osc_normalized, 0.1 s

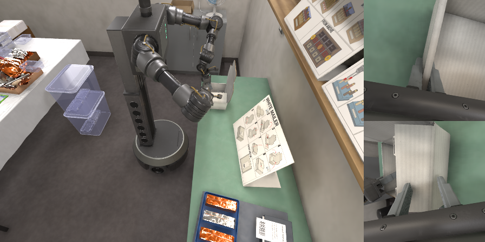R 440 -119 94, 31 61 -72, 21 -79 -58, 48. L 448 98 26, 38 -1 -92, -4 -100 0, 9. Base. Camera 339 -1091 978, -7 65 -75, 100 8 -2

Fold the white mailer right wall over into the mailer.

[0.000, 0.020, -0.024, -0.067, 0.004, -0.021, 0.13, 0.000, 0.000, 0.000, 0.000, 0.000, 0.000, 0.89, 0.000, 0.000, 0.000]
